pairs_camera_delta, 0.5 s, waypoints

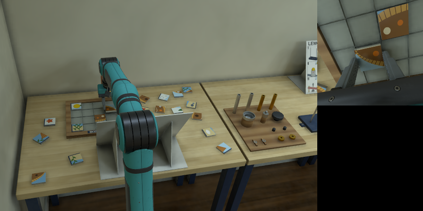R -235 3 1560, -7 79 61, -97 9 -22, 50. Base. Camera 1010, 7 -79 -61

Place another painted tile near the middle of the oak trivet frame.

position x=-2 y=+9 z=+8 rotation rx=+0.0 ry=-0.4 rz=-0.3 grip=-10 | base forward=+0 left=+0 turn_left=+0.0
